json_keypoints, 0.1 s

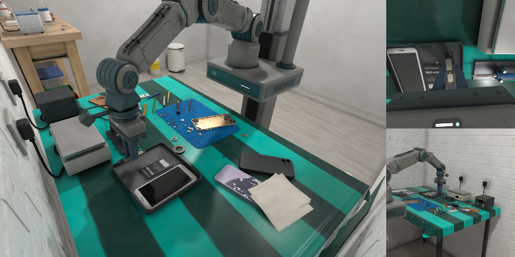R 730 212 51, 2 0 -100, 9 -100 0, 19. Camera 876 673 455, -51 -64 -57, -79 61 1
{"arm": {"points": [728.0, 212.6, 170.9, 728.4, 231.5, 50.8, 732.1, 193.1, 51.0]}}

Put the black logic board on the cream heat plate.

{"arm": {"points": [732.0, 194.1, 214.8, 737.7, 212.3, 94.9, 740.5, 175.7, 95.1]}}
